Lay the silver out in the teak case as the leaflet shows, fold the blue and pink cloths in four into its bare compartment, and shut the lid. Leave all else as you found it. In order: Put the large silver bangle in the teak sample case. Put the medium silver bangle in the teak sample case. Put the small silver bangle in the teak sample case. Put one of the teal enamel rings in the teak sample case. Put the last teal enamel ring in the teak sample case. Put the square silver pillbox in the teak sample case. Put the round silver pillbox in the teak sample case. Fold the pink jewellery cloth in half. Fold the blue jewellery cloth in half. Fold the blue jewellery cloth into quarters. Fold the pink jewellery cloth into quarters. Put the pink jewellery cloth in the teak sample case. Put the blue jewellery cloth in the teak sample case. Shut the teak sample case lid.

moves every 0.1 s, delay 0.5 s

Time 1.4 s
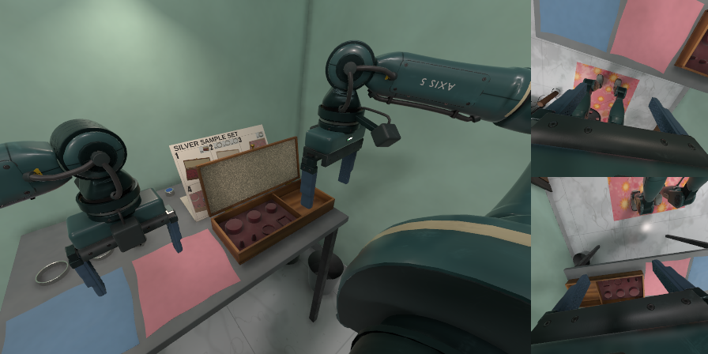C531 R530562334501600500426501433110e600522310 L447582307500600500574500567110e403533247 E458531

hold
B501500497
B504500490
B509500481
B514500471
B518499461
B521499452
B524499444
B528498437
B530498432
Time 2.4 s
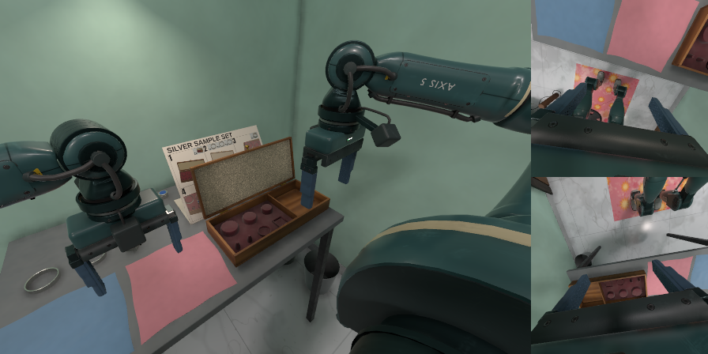C531 R530562334501600501426501433110e600522310 L447582307500600501574500567110e403533248 E458531

B533498427
B534498424
B535497420
B535497419
B536497419
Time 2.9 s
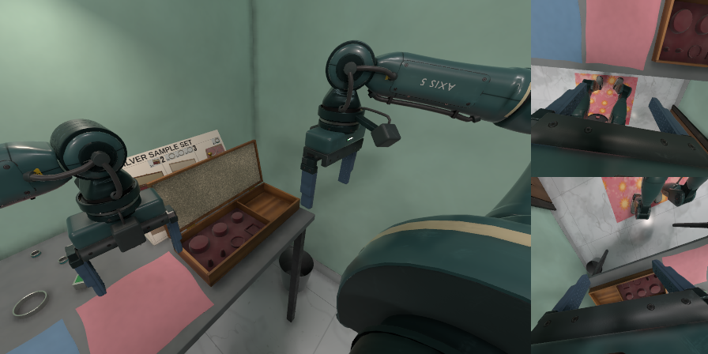C531 R530562334501600501426501433110e600522310 L447582307500600500574500567110e403533248 E458531

B536497420
B534497422
B532498428
B530498432
B527498438
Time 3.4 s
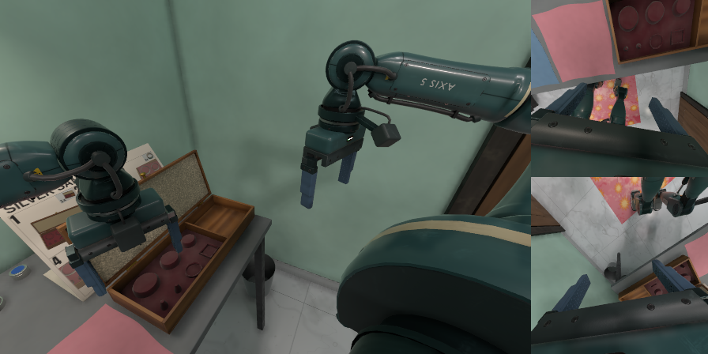C531 R530562334500600500426501433110e600522310 L447582307500600500574500567110e403533248 E458531

B524499445
B521499453
B518500460
B513500470
B509500480
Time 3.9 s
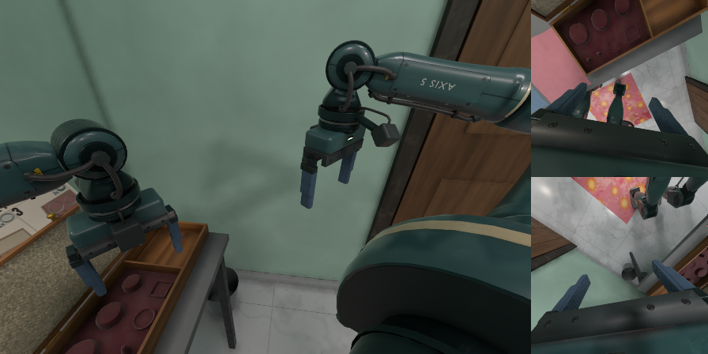C531 R530562334501600500426501433110e600522310 L448583307500600500574500567110e403533247 E458531

B504500490
hold
hold
hold
hold
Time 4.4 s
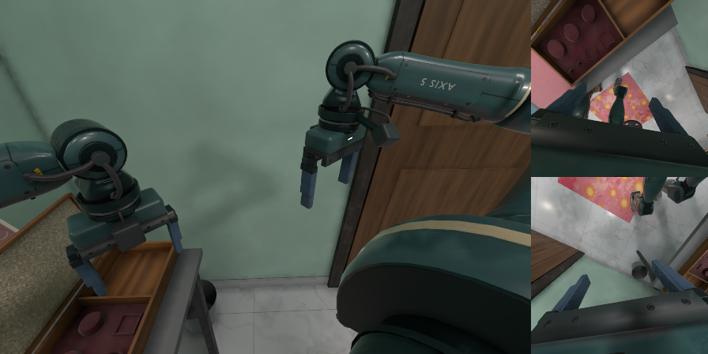C531 R530562334501600500426501433110e600522310 L447582307500600500574500567110e403533247 E458531

hold
E507501
E527502
E555504
E586506
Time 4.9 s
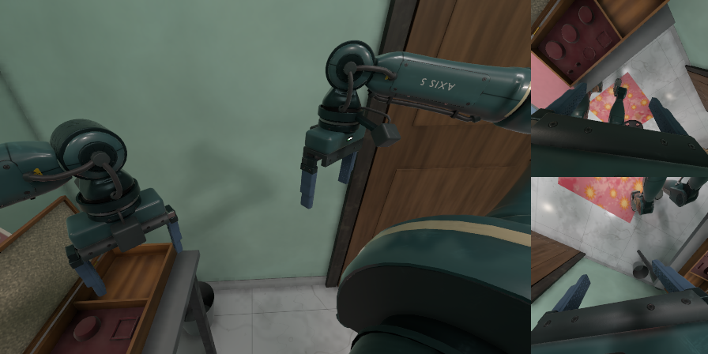C531 R530562334501600500426501433110e600522310 L447582307500600500574500567110e403533247 E458531

E615508
E637509
E653510
E660511
E659511
E650510
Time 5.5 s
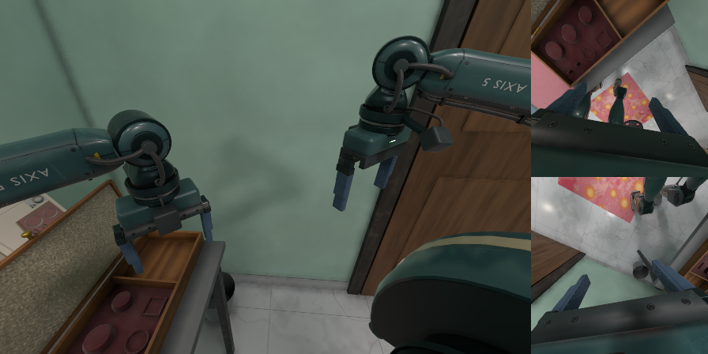C532 R556562323501600500411501454110e618521283 L469582318500600500588500547110e411532271 E473532

E631509
E606507
E574505
hold
hold
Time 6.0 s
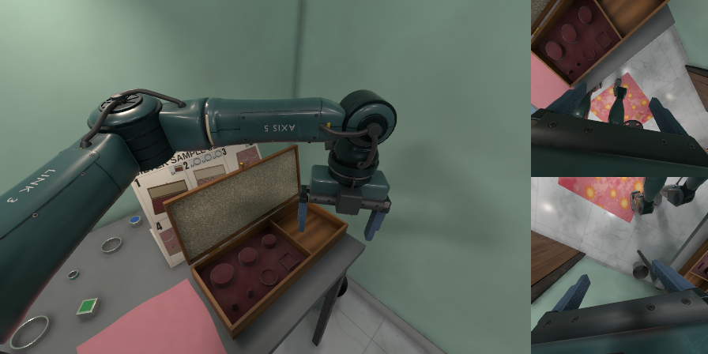C535 R610560251501600500406501534110e623520179 L547581311500600500594500467110e473531322 E520535

hold
hold
hold
hold
hold
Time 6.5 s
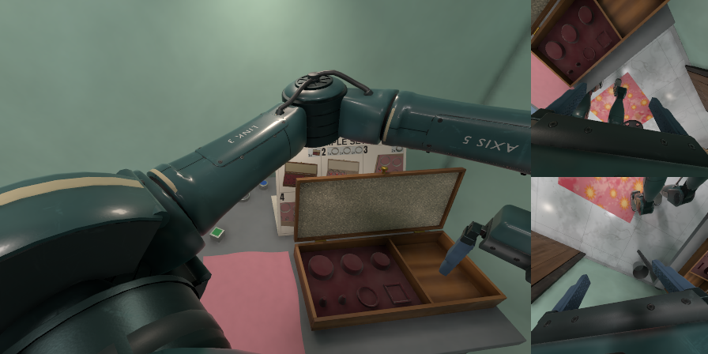C537 R610559199500600499431501573110e588519129 L581580281500600500569500428110e520530324 E547537

L500505511501495499500
L497509523501489499500
L486512530501484499500
L474513530502482499490
L467513529503481499500
L465513527503481498500
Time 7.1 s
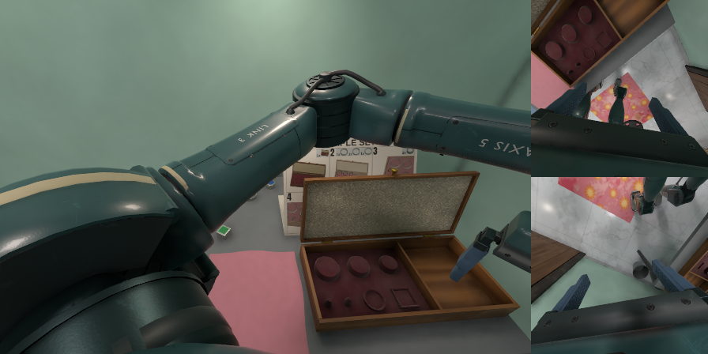C537 R610559198500600499432501573110e587519128 L582580280501600500569500427110e521530324 E547537

L464512526502482499500
L462512525502482500500
L462511524503482500500
L462511524503481500500
L462512523502481500500
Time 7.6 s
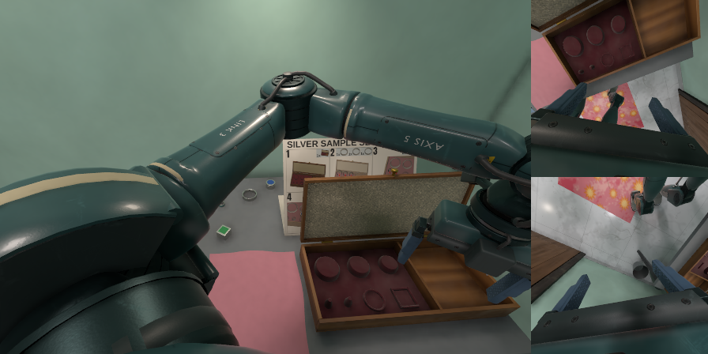C537 R610559198500600499432501573110e587519128 L568587297503600505589500455110e506533337 E547537

L461512523503482500500
L460511522503482501500e461503508
L460510522503481501500e459501506
L461510521503482501500
L460511521503482501500
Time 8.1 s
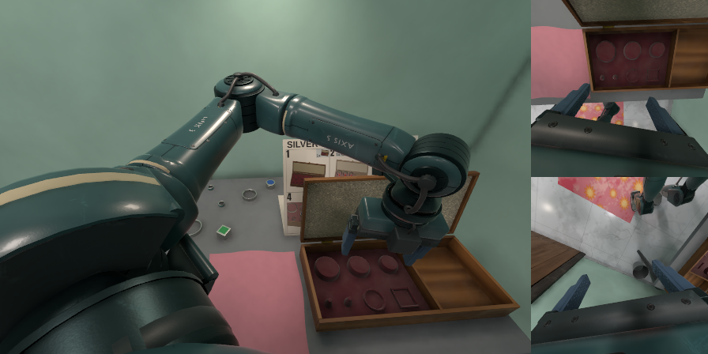C537 R610559198500600500432501573110e587519128 L548594310502599510599499489100e485535346 E547537

L459511521503481501500
L459511520502481501500
L460511520502482501500
L460511520503482502500
L459510519503482502500
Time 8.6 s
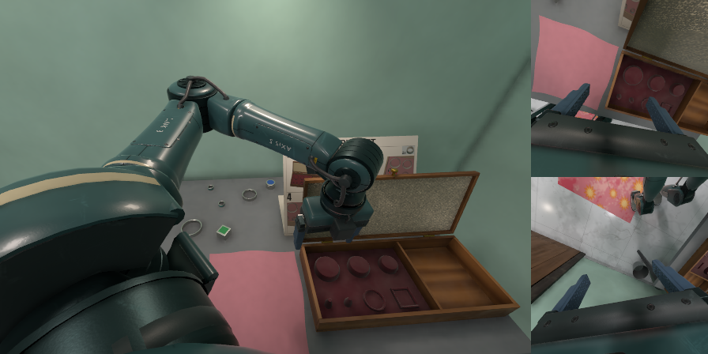C537 R610559198500600499432501573110e587519128 L526600322497599515597500523100e463538349 E547537

L458510519502482502500
L458511519502481502500
L458511518502481502500
L459511518502482502500
L459511518502482503500
